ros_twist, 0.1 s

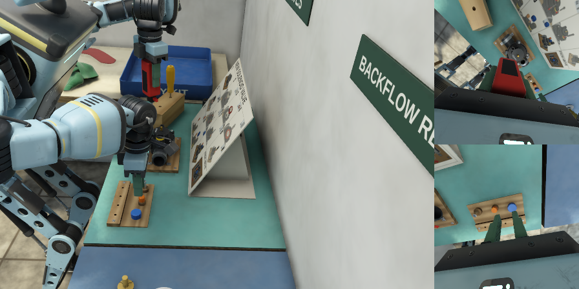R 414 -319 91, 0 0 -100, 7 -100 0, 24. L 394 -14 248, 1 0 -100, 66 -75 0, 42. Base. Camera 580 -1047 703, 2 84 -54, 100 3 8

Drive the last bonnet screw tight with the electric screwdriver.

right_twist: {linear: {x: 0.000, y: 0.000, z: 0.000}, angular: {x: 0.00, y: 0.00, z: 0.00}}
right_gripper: {position: 0.024}
left_twist: {linear: {x: 0.000, y: -0.004, z: -0.002}, angular: {x: 0.00, y: 0.00, z: 0.00}}
left_gripper: {position: 0.032}
cmd_vel: {linear: {x: 0.000, y: 0.000}, angular: {z: 0.00}}
